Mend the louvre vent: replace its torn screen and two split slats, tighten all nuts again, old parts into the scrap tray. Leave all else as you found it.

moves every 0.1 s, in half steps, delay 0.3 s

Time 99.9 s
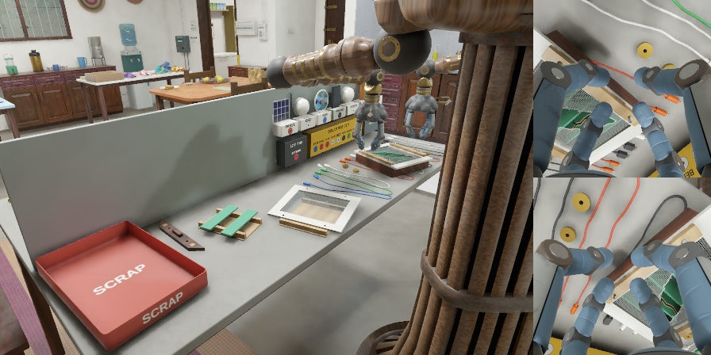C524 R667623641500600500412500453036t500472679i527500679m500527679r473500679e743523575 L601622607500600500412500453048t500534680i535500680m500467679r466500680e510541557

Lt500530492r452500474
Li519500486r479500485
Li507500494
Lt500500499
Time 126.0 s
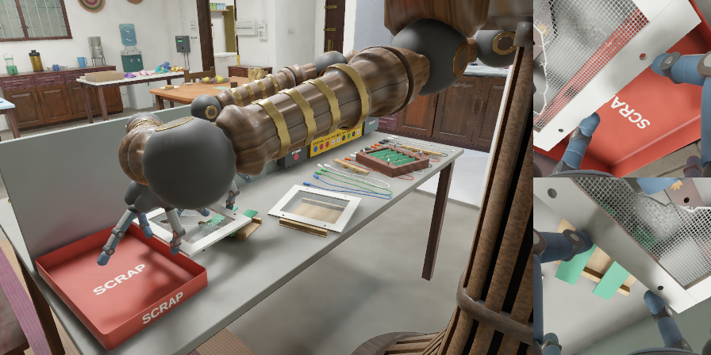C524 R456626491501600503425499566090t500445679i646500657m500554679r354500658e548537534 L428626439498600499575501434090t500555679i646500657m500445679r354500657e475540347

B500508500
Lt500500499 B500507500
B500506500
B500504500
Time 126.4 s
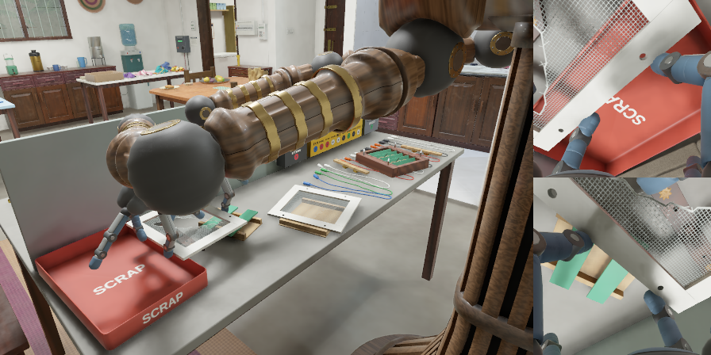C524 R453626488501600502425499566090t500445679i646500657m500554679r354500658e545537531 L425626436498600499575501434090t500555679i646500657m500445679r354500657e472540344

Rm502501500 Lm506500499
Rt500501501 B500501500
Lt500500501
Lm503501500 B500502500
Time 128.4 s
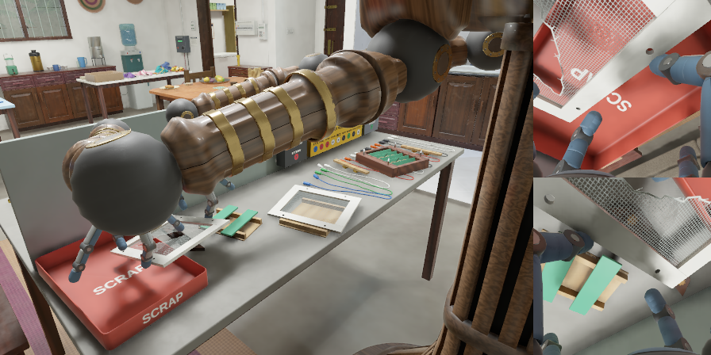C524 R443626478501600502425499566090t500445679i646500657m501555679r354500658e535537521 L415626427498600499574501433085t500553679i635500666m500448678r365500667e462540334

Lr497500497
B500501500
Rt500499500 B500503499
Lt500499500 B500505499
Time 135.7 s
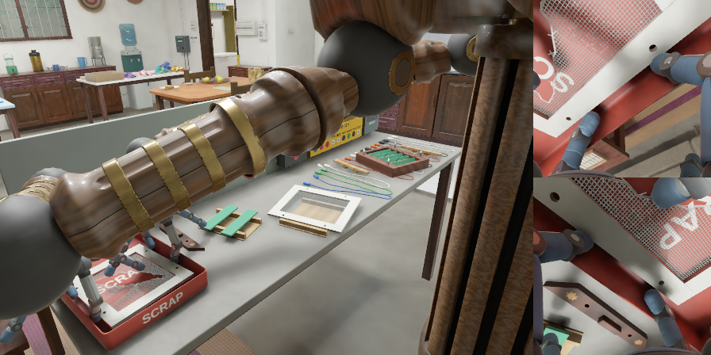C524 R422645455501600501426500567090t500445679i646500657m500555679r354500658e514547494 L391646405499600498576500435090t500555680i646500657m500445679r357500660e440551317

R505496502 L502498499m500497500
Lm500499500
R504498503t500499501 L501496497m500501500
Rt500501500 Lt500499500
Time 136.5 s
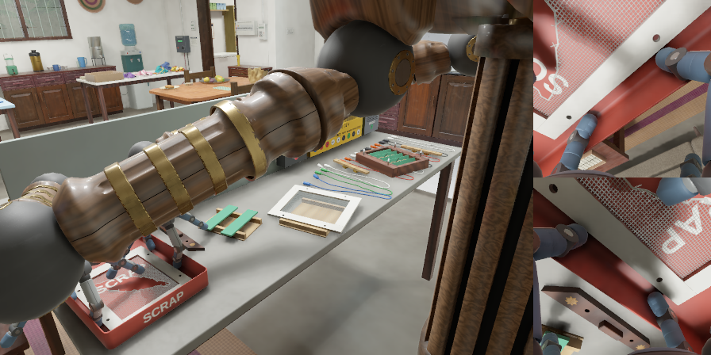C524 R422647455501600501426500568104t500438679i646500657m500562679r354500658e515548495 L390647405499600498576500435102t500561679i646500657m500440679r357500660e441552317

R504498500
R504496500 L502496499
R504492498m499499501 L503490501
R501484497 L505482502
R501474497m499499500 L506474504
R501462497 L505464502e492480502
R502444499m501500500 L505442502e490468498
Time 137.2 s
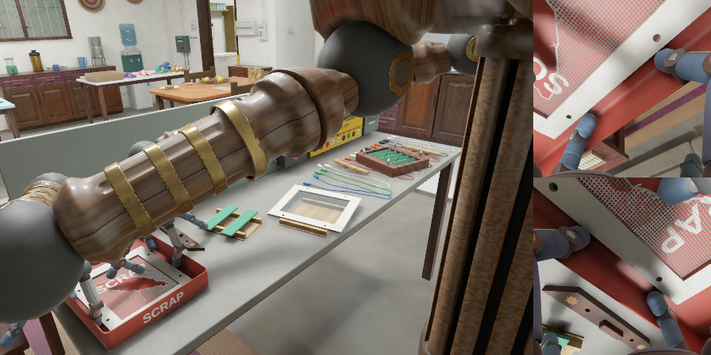C524 R422647455501600501426500568101t500440679i646500657m500560679r354500658e515548495 L390647405499600498576500435100t500560679i646500657m501440679r357500660e441552317

R503424501m501501500 L503424501e491462496
R506410504e495452518 L502416499e495460494
R518408513t500504500m500496500e503450532 L501420493500496500500t500497500m500504500r497500498e496464493
R542430544t500509500m500490500e524466566 L499444480502486499500t500491500m500509500e504478487
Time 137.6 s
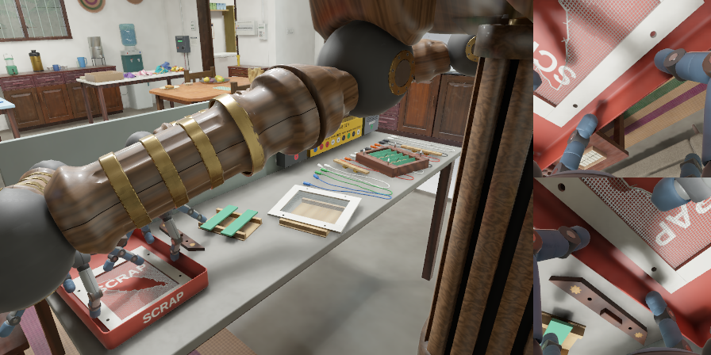C524 R422639455501600501426500568100t500440679i646500657m499559679r354500658e515544497 L391639406498600498576500435100t500560679i646500657m500440679r357500660e440547316

R566456574t500512500m500487500e545484594 L499472471501476497500t500488500m500512500
R579470588497500499500t500512500m500487500e560490607 L497490468501472497500t500488500m500512500
R582474584496496502500t500512500m500487500e568490605 L496496466502472499500t500488500m500512500
R583476573492478506500t500512500m500487500e582494607 L497498468502476499500
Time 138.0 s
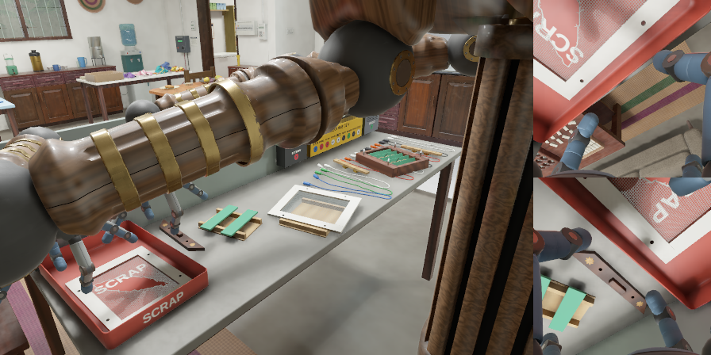C524 R426621459500600501426499568092t500444679i646500657m500556679r354500658e517534508 L390623404498600499579501439093t500556679i646500657m500444679r355500659e440539313

R583476564487458513500t500513500m500487500e596496608 L499498471502480499500t500497499i497500503m500506498r503500502
R584476557484448521500t500513500m500487500e612498608 L501498484500488500500t500498500i501500500m500503500r500499500
R587476553484444526500t500513500m500486500e627506602 Lt500499500m500502500r499500500
R588478552487442527500t500502499m500496498e634518590 Lt500497499i497500503m500504499r503500503
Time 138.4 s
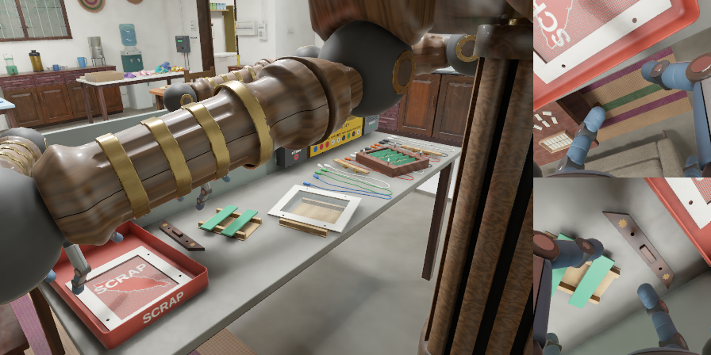C524 R443615476497600498422498562060t500460679i646500657m500539679r354500658e533531533 L389622397500600500590500456063t500541679i646500657m500458679r354500657e444540308

R588478552487442529500t500505498i495500504m500492497r504500504e641526577 Lt500498500i500500499m500502500r499500500
R588476550489444532500t500505500i501500500m500496500r500500499e646530564 Lt500499500i501500499m500503499r501500500
R588476550493446535500t500503499i499500501m500496499r501500501e653536551 Lt500501501i503500497m500499501r498500498
R589478549495446538500t500502499i495500504m500496498r504500503e656542536 Lt500500501m500501500
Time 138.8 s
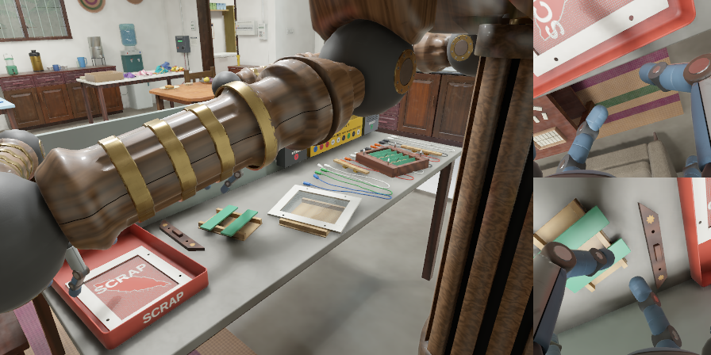C524 R460610487481597484405486527031t500474679i646500657m500525679r354500658e561532555 L389622395500600500592500461058t500539678i644500659m500462678r355500658e445540306

R584478548497450539500t500499500i501500499m499500500r498500499e654544522 Lt500497499i501500499m500504499r503500503
R581478547499454538500t500503500i499500501m500497500r501500501e647544507 Lt500499500i503500497m500501500r499500500
R579480546501456538500i496500503r505500504e640546495 Lt500499500i505500496m500499501
R576480545502458539500i493500506m500497499e634550482
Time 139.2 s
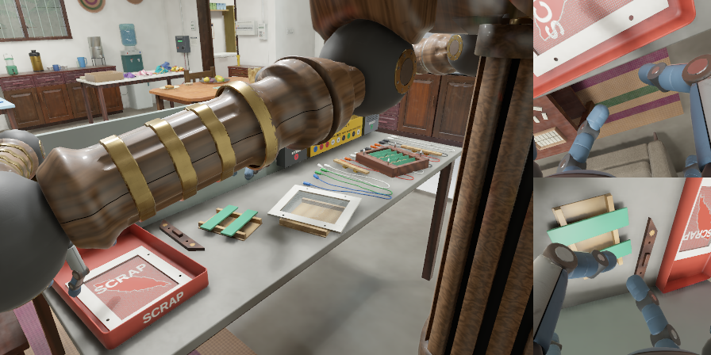C524 R479605498466589468409461487023t500478677i643500660m500520677r356500660e596539567 L389622394500600500592500461056t500539679i642500661m500463678r355500658e445540306

R568482538503464537500t500498501i504500497m500502501r496500497e617550475
R552488528503474528500t500499501e580540476 Li501500499
R530494516502484517500t500499501
R513496507
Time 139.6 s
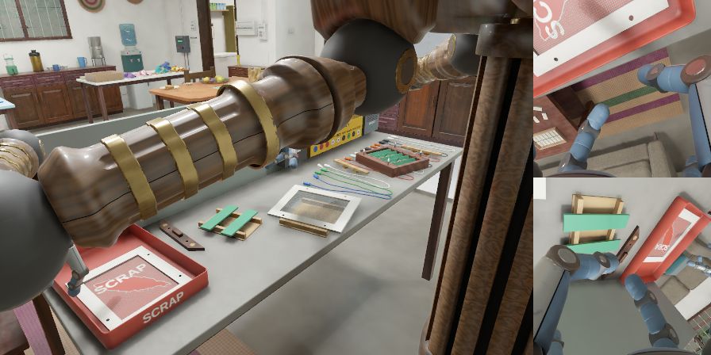C524 R495600507454577455433437460018t500481678i639500663m500518677r361500663e628549566 L389622395500600500592500461053t500537679i645500659m500464679r354500657e445540306

R504498503501498502500
hold
hold
hold
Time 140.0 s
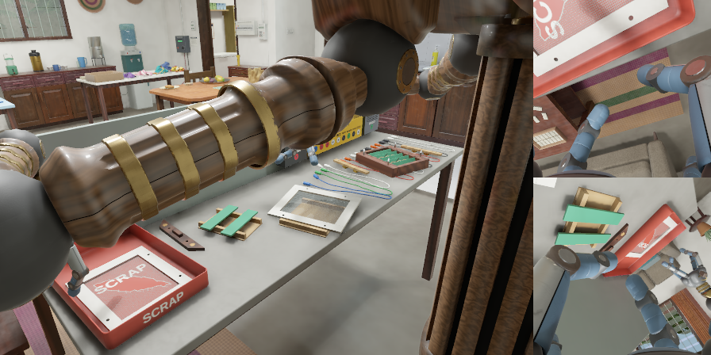C524 R502598511449570450449429451021t500479679i645500658m500520678r354500658e641555562 L389622395500600500592500461053t500537679i646500657m500463679r354500657e445540307

hold
R504500500
hold
R503500501
R503500501
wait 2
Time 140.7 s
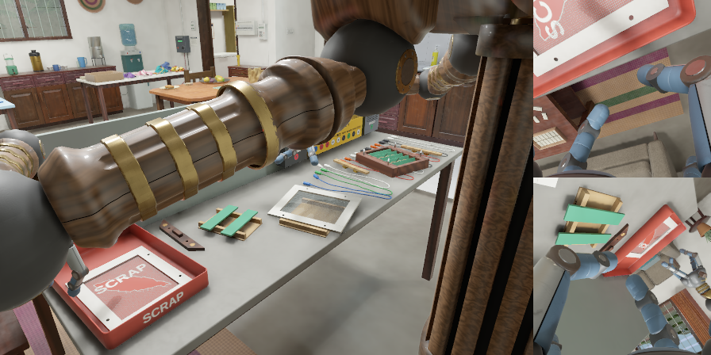C524 R502598511449571450450429451021t500479679i646500658m500520678r354500658e641555562 L389622395500600500592500461053t500537679i646500657m500463679r354500657e445540307

B500497500
B500490499
B501480499
B501471498
B502463497
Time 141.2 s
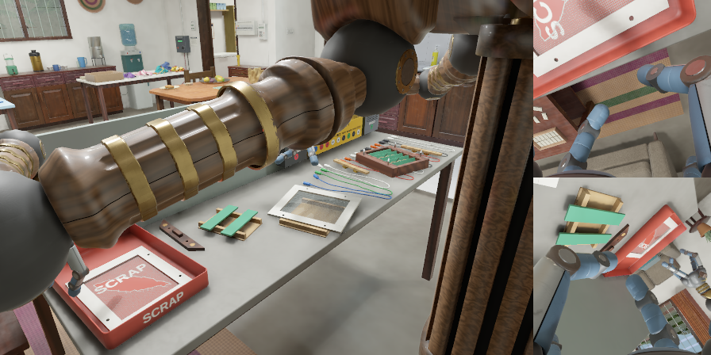C524 R503598512450571450449429451021t500479679i646500658m500520678r354500658e641555563 L389623395500600500592500461053t500537679i646500657m500463679r354500657e445540307

B502455497
B502448497
B502443496
B502439495
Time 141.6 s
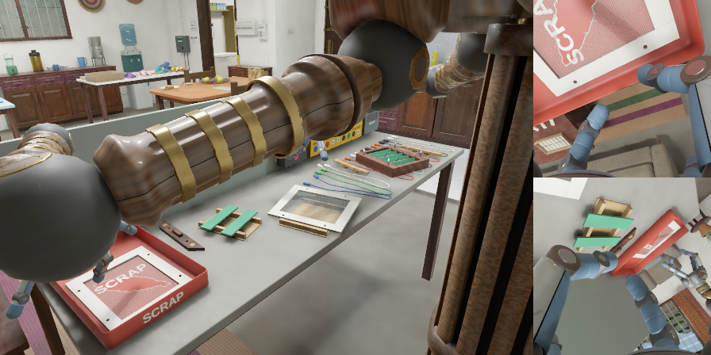C524 R513598523449571451449429451021t500479679i646500658m500520678r354500658e651555571 L399622407500600500592500460053t500537679i646500657m500463679r354500657e452540316

B502435495
B503432496
B503431495
B503430495
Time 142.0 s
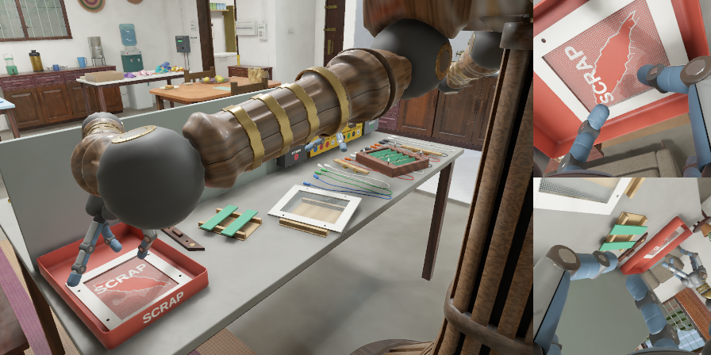C524 R532598542449571451449429452021t500479679i646500658m500520678r354500658e669555588 L416622428500600500591500459053t500537679i646500657m500463679r354500657e468540336

B502431495
B502434496
B502438495
B503442496
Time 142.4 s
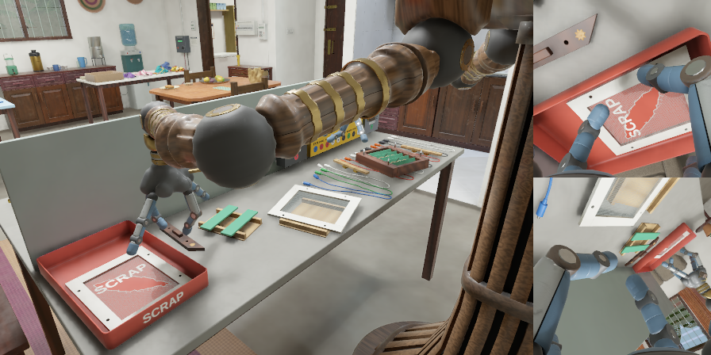C524 R555598566448571452448429452021t500479679i646500658m500520678r354500658e692555609 L437622453500600500591500458053t500537679i646500657m500463679r354500657e487540360

B502447496
B502454497
B502461497
B501469498
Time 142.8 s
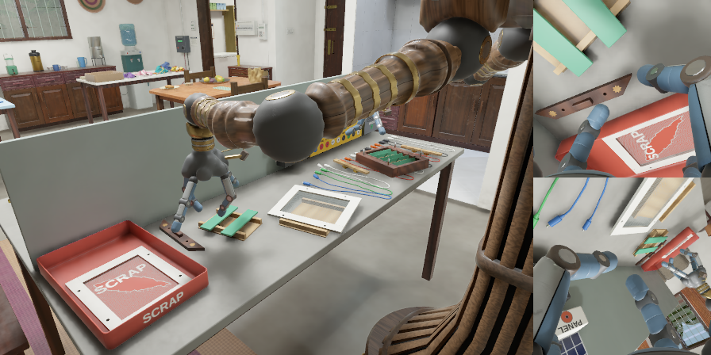C524 R575598586447570453447429453021t500479679i646500658m500520678r354500658e714555628 L457622474500600500590500456053t500537679i646500657m500463679r354500657e506540381

B500477498
B500486499
hold
hold
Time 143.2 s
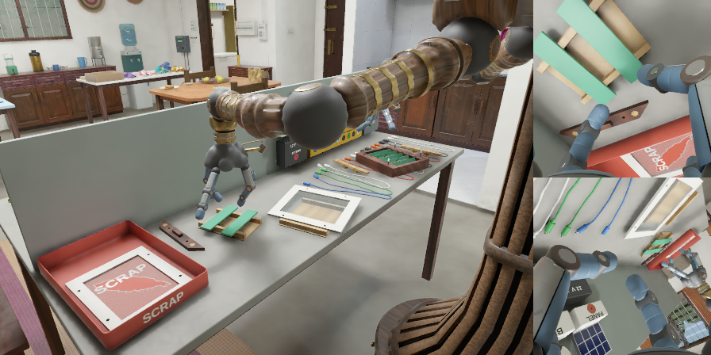C524 R588598598447570453447429454021t500479679i646500658m500520678r354500658e728555640 L468622487500600500590500456053t500537679i646500657m500463679r354500657e517540395

L498504496 B500500500
L502514499
L505528502
L504548504500502500500
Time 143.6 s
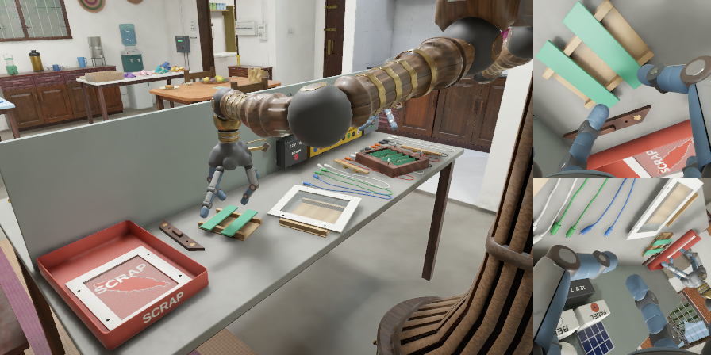C524 R589598599447570453447429454021t500479679i646500658m500520678r354500658e730555642 L469622489500600500590500456053t500537679i646500657m500463679r354500657e520540398

L504564503
L503564501501502502500e500530513
L503552501499502503500
L503538501
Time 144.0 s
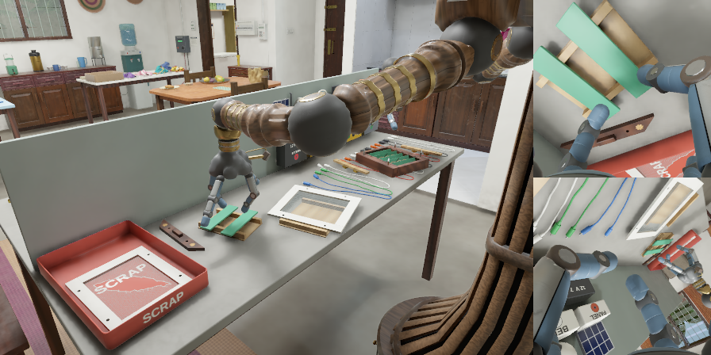C524 R589598599447571453447429454021t500479679i646500658m500520678r354500658e731555642 L470631489501600500589499455053t500536679i646500657m500463679r354500657e520544399

L503530501
L503526501
L503522501t500498500m500503500
L502512499t500492500m500509500
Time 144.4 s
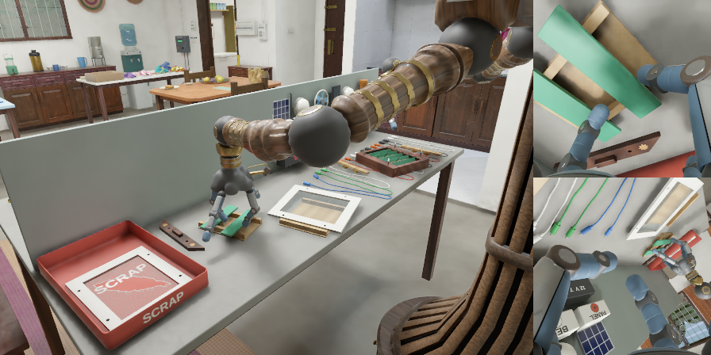C524 R589598599447571453447429454021t500479679i646500658m500520678r354500658e731555642 L470642489500600500589500454053t500536679i646500657m500463679r354500657e521550401

Lt500488500m500512500
Lt500497500m500502499
Lt500497498i496500503m500506497r503500503
Li494500505m500506497r506500505
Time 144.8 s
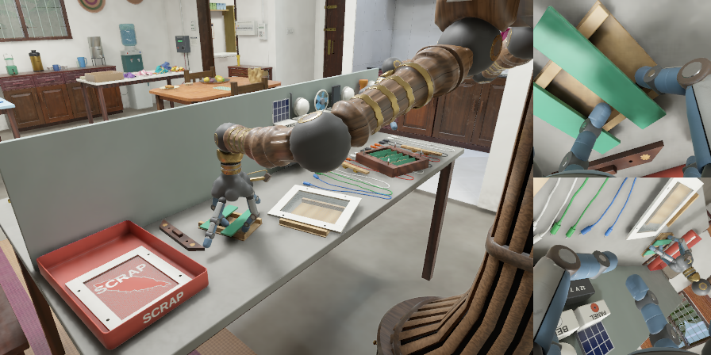C524 R589598599447571453447429454021t500479679i646500658m500520678r354500658e731555642 L470646489500600499589500454043t500531679i646500657m500468679r354500657e521553402

L503498501500502500500t500497499i492500506r506500506
Li492500506r506500505
L504496500t500497499i492500506m500504499r505500504
L504486498i494500504r503500502
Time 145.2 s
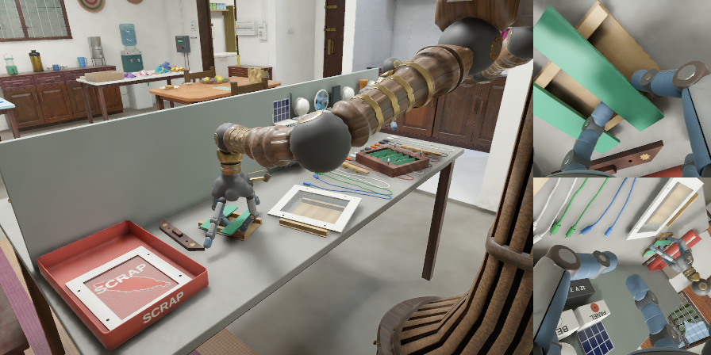C524 R589598599447571453447429454021t500479679i646500658m500520678r354500658e731555642 L470646489500600500589500454036t500528678i642500661m500473678r358500661e521553402

L502474499i495500503
L502460499
L503452501e491474500
L503452501e492472497
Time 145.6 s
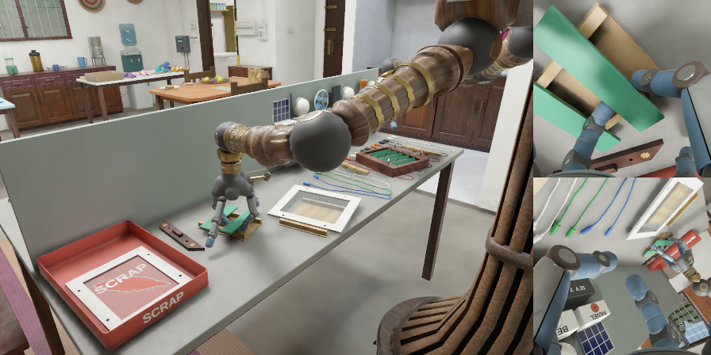C524 R589598599447571453447429454021t500479679i646500658m500520678r354500658e731555642 L470645489500600500588500453036t500528678i632500668m500473678r366500668e521552401

L503460501e493476499
L502476499e496490502
Le497498504
hold
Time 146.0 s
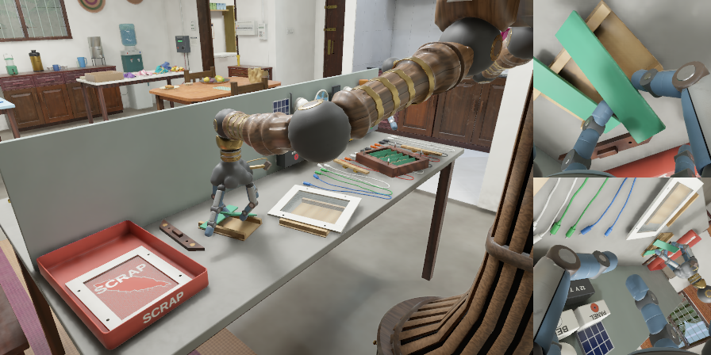C524 R589598599447571453447429454021t500479679i646500658m500520678r354500658e731555642 L470636489500600500588500453035t500528678i630500669m500473678r368500669e521547400

Li501500500
Lt500499502i516500489m500500502r486500489
hold
Lt500502501m500499501
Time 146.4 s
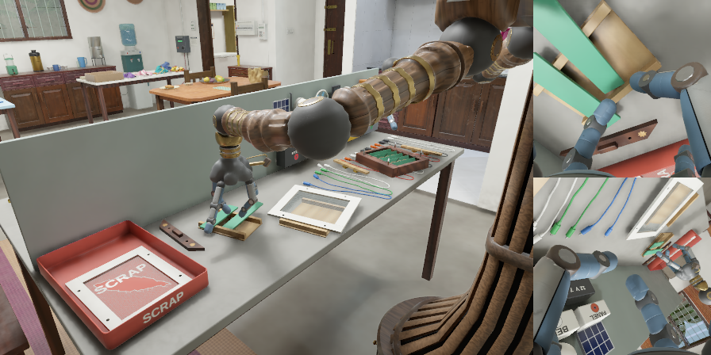C524 R589598599447571453447429454021t500479679i646500658m500520678r354500658e731555642 L470634489500600500588500453029t500526677i630500669m500477677r368500669e520546400

Lt500497499i501500499m500506498r496500497
Lt500498500i503500497m500501500r496500497
Li503500497r498500498
Lm500498501
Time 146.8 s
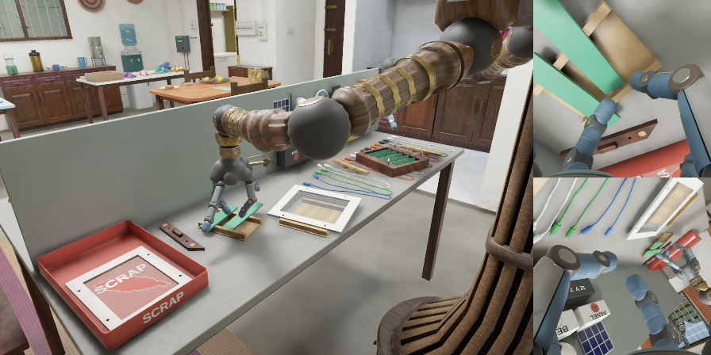C524 R589598599447571453447429454021t500479679i646500658m500520678r354500658e731555642 L470634489500600500588500453030t500526679i644500660m500476679r357500660e520546400

Lr499500499
Li504500496m500499500
Lr497500497
hold
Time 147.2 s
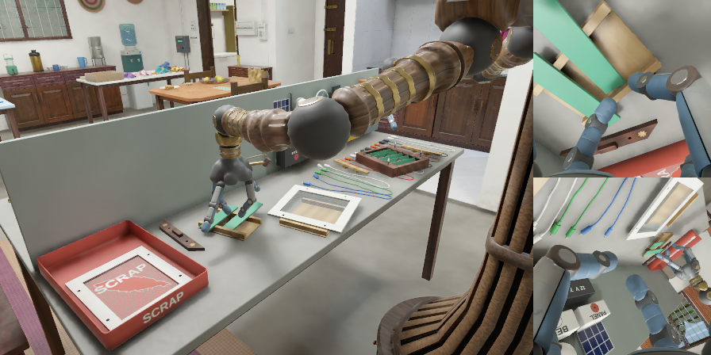C524 R589598599447571453447429454021t500479679i646500658m500520678r354500658e731555642 L470634489500600500588500453026t500523679i643500660m500478679r356500660e520546400

hold
hold
hold
hold
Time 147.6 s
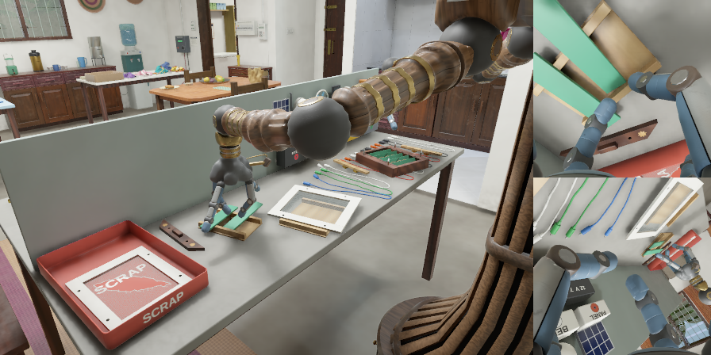C524 R589598599447571453447429454021t500479679i646500658m500520678r354500658e731555642 L470634489500600500588500453027t500523679i644500660m500477679r356500660e520546400

hold
hold
hold
hold
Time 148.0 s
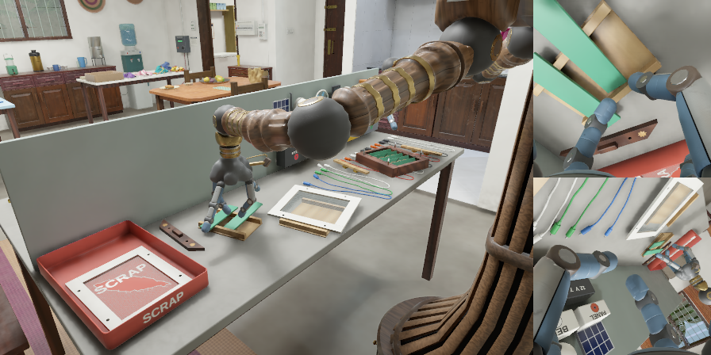C524 R589598599447571453447429454021t500479679i646500658m500520678r354500658e731555642 L470634489500600500588500453027t500523679i643500660m500477679r357500660e520546400

hold
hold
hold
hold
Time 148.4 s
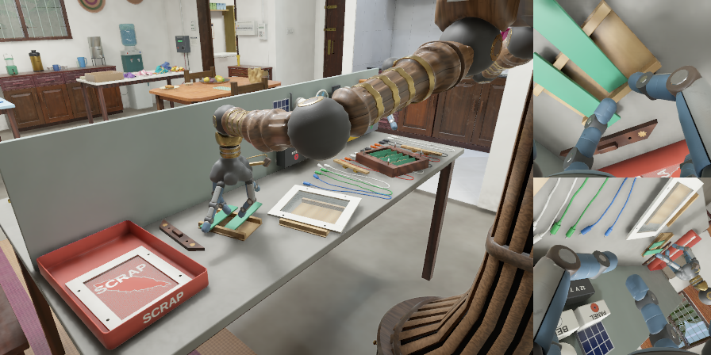C524 R589598599447571453447429454021t500479679i646500658m500520678r354500658e731555642 L470634489500600500588500453027t500523679i643500660m500477679r357500660e520546400

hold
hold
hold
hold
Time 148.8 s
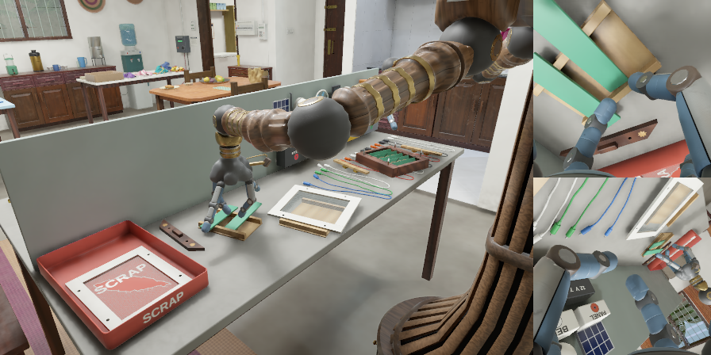C524 R589598599447571453447429454021t500479679i646500658m500520678r354500658e730555642 L470634489500600500588500453027t500523679i643500660m500477679r357500660e520546400

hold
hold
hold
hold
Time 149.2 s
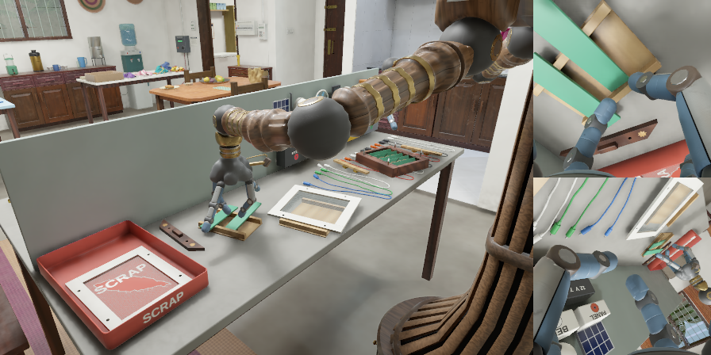C524 R589598599447571453447429454021t500479679i646500658m500520678r354500658e731555642 L470634489500600500588500453027t500523679i643500660m500477679r357500660e520546400

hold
L504498503
L509500513502502499500t500506500m500494500
L512502525502504499500t500510500m500489500
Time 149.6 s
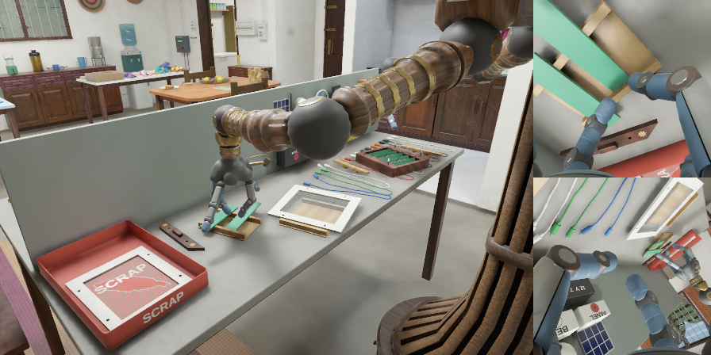C524 R589598599447571453447429454021t500479679i646500658m500520678r354500658e731555642 L470634489500600500588500453027t500523679i643500660m500477679r357500660e520546400

L517502534504504498500t500509500
L520504541504504498500
L521506543504506498500
L521506543504506498500
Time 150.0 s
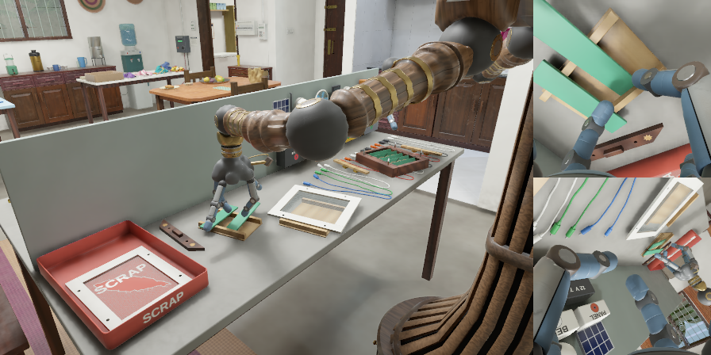C524 R589598599447571453447429454021t500479679i646500658m500520678r354500658e730555642 L471634493501600501588500452041t500531679i643500660m500470679r357500660e520547401

L520504541504504498500e487506527
L520504541504504498500
L518504536504506500500
L514502529504504500500
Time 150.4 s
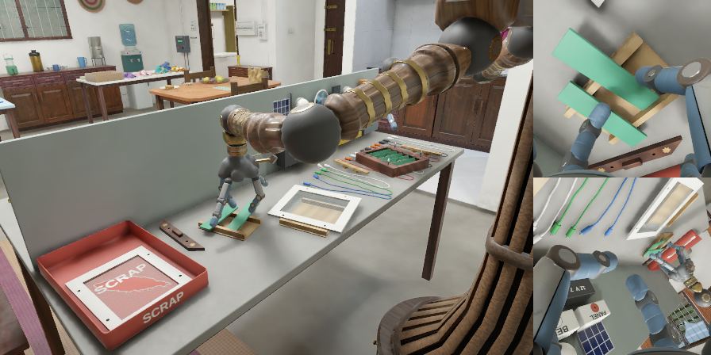C524 R589598599447571453447429454021t500479679i646500658m500520678r354500658e731555642 L475636503502600503586500448048t500534679i643500660m500466679r357500660e518550406

L508500516
hold
L502498499
hold
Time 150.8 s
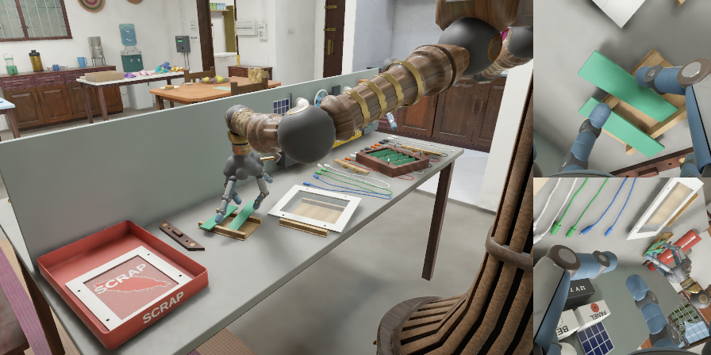C524 R589598599447571453447429454021t500479679i646500658m500520678r354500658e731555642 L479637510503600506584500446048t500534679i643500660m500466679r357500660e516551410

hold
L501508502496494502500
L499518503495486503500
L501522502495488503500
L500520500496494502500
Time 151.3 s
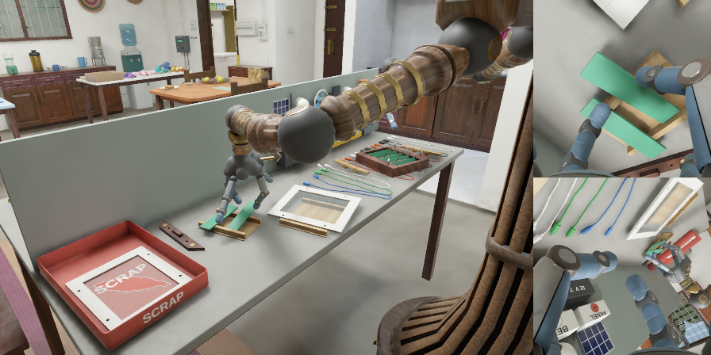C524 R589598599447571453447429454021t500479679i646500658m500520678r354500658e731555642 L478637510503600506584500446048t500534679i643500660m500466679r357500660e516552410

L502520499
L502518499t500497500i503500498m500503500r498500498e499506507
L502510499t500495500m500508500
Lt500495500m500510500
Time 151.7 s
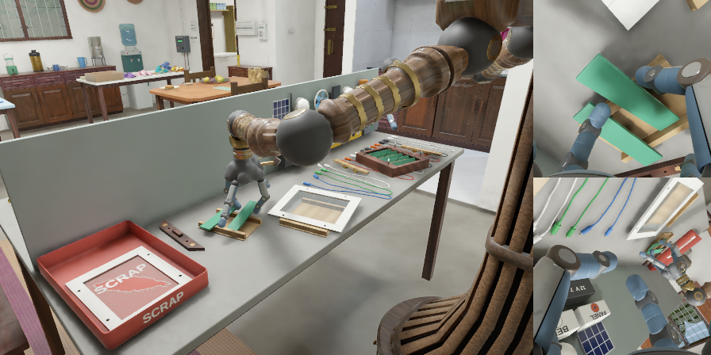C524 R589598599447571453447429454021t500479679i646500658m500520678r354500658e731555642 L478642510502600502588500453048t500534679i643500660m500466679r357500660e515554413

Lt500495500m500505500r497500497
Lt500497500m500501500
Lt500496498i498500501m500505497r497500497
Lt500496497i493500506m500508496r501500501
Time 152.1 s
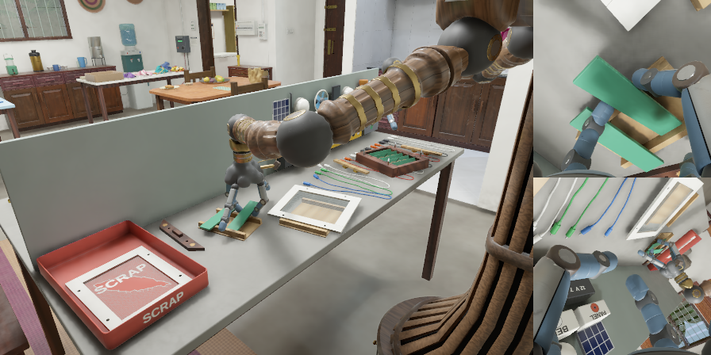C524 R589598599447571453447429454021t500479679i646500658m500520678r354500658e731555642 L478645510502600502588500453037t500529679i646500658m500473679r358500661e515555413

Li492500506r503500503
Lt500495498i493500506m500508497r504500503
L503492501i492500506r504500503
L503484501i492500505r504500503
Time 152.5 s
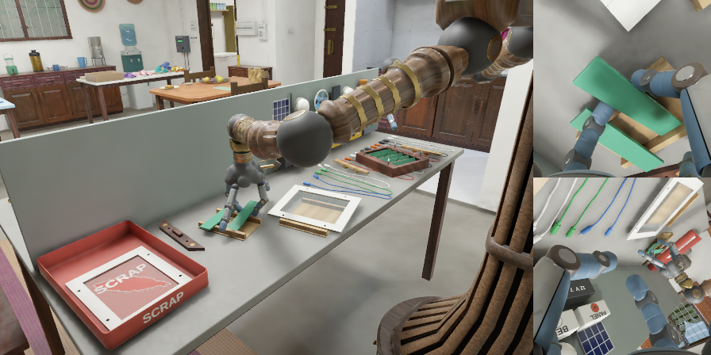C524 R589598599447571453447429454021t500479679i646500658m500520678r354500658e731555642 L478645510502600502588500452035t500528679i642500661m500473679r360500663e516555413

L502480499i492500505r505500504
L502478499i493500505
L502468499r502500501
L502458499i496500502r499500499
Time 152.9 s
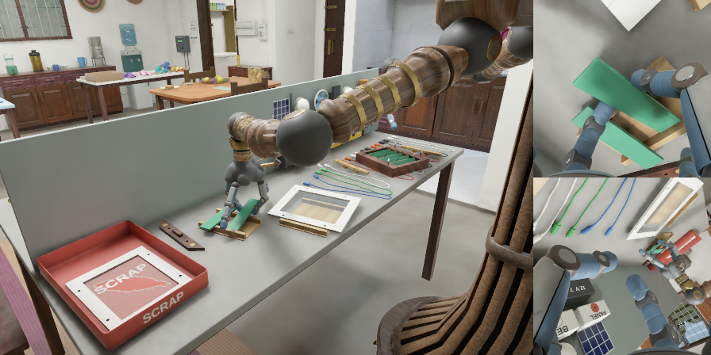C524 R589598599447571453447429454021t500479679i646500658m500520678r354500658e731555642 L478643511502600502588500452035t500528679i631500668m500473679r364500666e515554413

L502456499e492474497
L503462501
L502478499
L503492501
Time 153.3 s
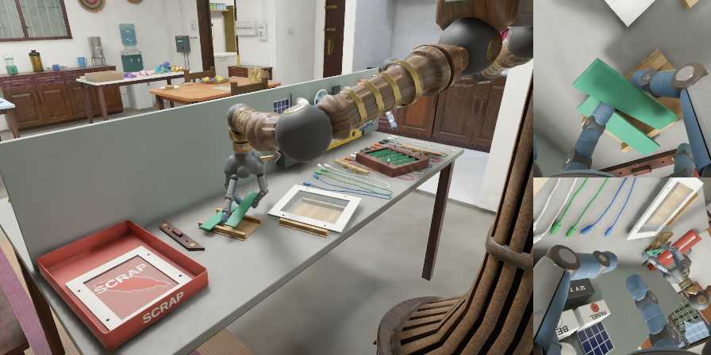C524 R589598599447571453447429454021t500479679i646500658m500520678r354500658e731555642 L478636510501600502588500452035t500528679i625500672m500473679r370500670e515551412

hold
L502498499
L504496500
R501498497496506496500 L518490509500508500500
